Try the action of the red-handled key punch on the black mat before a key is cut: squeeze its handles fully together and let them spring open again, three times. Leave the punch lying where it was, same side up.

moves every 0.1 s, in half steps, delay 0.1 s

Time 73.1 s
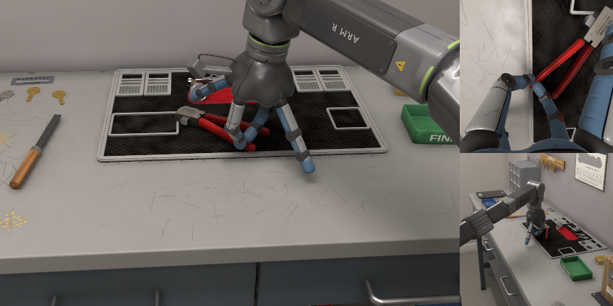C536 R508619420486599505563505577007t500485647i615500629m500507644r385500629e570573344

R511404485512502503500t500482500m500520500
R516396474517502507500t500482500m500514500
R520402466522500506500t500482500i504500496m500513500
R526412457527500510500t500482500i504500496m500515500
R528418450530502511500t500482500i504500496m500518500
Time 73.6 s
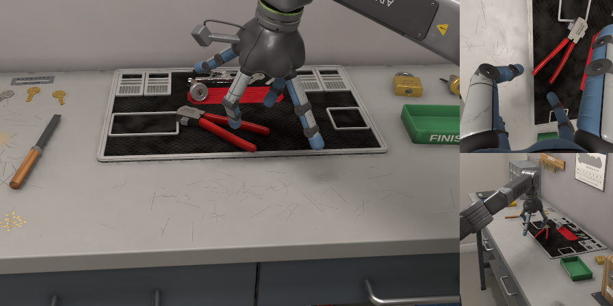C536 R511603417484598514564499577069t500458646i611500633m500542646r385500629e581560342

R533426447533502511500t500482500i504500496m500519500
R532436445533502511500t500482500i504500496m500519500
R526452454529500509500t500483500i504500496m500519500
R519470464520500508500t500482500m500519500
R510484480t500485500m500516500
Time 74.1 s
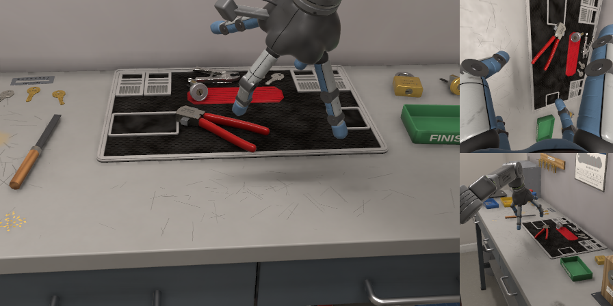C536 R517587408477590536565487575124t500430647i611500633m500570647r385500629e603541330

hold
R500498497t500495500i504500496
R499500498500500500500
hold
hold
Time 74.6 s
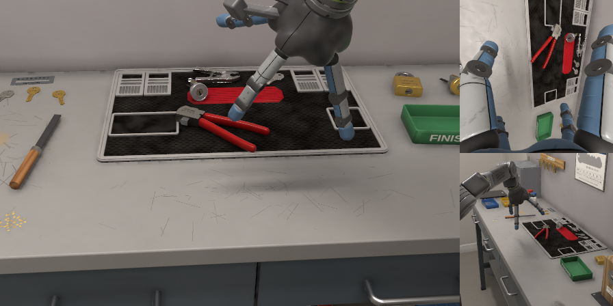C536 R518585406475588540566485574150t500414647i610500633m500586647r385500629e607538327

Ri504500496
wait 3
Ri504500496
hold
hold
Ri507500494
hold
Ri504500496
hold
hold
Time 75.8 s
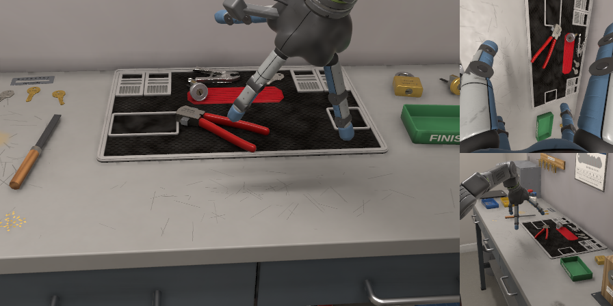C536 R518585406475588540566485574150t500414647i614500630m500586647r385500629e607538327

Ri504500497
Ri504500496
hold
Ri501500499
done
